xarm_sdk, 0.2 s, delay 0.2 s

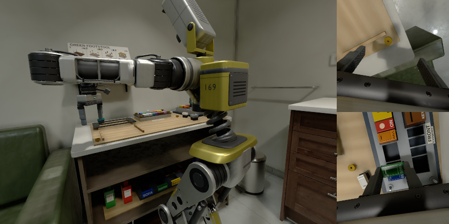R 476 -436 927, 34 -4 -94, -12 -99 0, 43. L 403 364 927, 0 0 -100, -65 76 0, 110. Base. Camera -375 527 1075, 76 -62 -18, -64 -77 -4
right.set_servo_cartesian([476.2, -435.9, 926.8, 179.7, -20.0, -6.5])
right.set_gripper_position(330)
left.set_servo_cartesian([403.0, 364.1, 926.6, 180.0, 0.0, -139.4])
left.set_gripper_position(850)
base.move(0.0, 0.0, 0.0)

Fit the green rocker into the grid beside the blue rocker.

right.set_servo_cartesian([476.2, -435.9, 915.8, 179.8, -20.0, -6.5])
right.set_gripper_position(253)
